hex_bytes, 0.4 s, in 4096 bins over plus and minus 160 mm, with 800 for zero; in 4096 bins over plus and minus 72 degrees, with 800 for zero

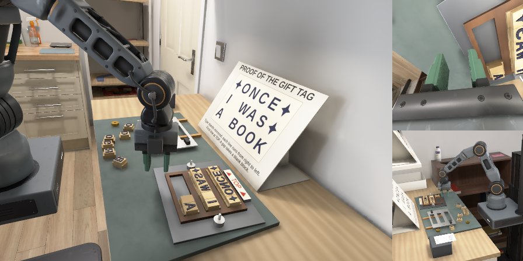R -69 339 479, 1 100 0, 100 -1 3, 34. Base. Camera 421, 4 45 89, 100 -8 0

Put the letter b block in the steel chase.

B0F41A7D88048009D8A20800800800
